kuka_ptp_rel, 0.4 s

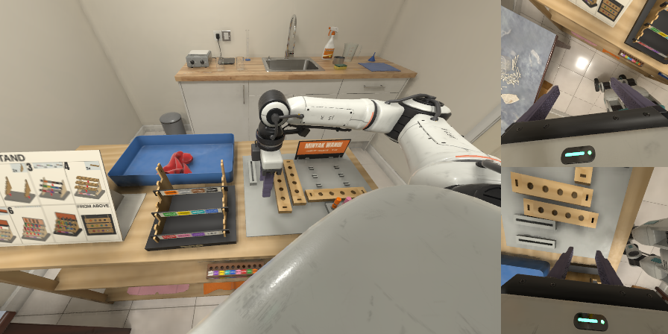R joints 72 67 -72 122 -96 94 -3, 377 -290 140, 1 0 -100, -84 54 0, 55. L joints 115 68 -87 110 -71 110 -133, 380 330 324, 0 0 -100, 0 -100 0, 128. Torso joints 391. Base. Head -37 45. Camera 135 -49 562, 56 -43 -71, -60 -80 0

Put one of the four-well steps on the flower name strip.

R: PTP_REL {A1 -7.07, A2 17.78, A3 -1.31, A4 2.59, A5 -1.18, A6 -10.49, A7 -13.79}
